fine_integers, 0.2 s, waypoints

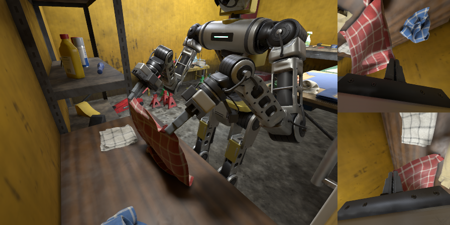R 513 -33 1043, 75 13 -65, -66 -2 -75, 2. L 506 226 1044, 69 -27 -67, 61 71 35, 2. Base. Camera 685 517 1269, -46 -76 -46, -85 52 -2
51331,-3316,104304,-17505,16121,-6666,193,50618,22572,104394,9559,20975,604,249,0,0,0

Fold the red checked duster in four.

52939,-3248,102656,-17743,16347,-6428,0,52242,22639,102769,10500,20941,1166,0,13,-2,0
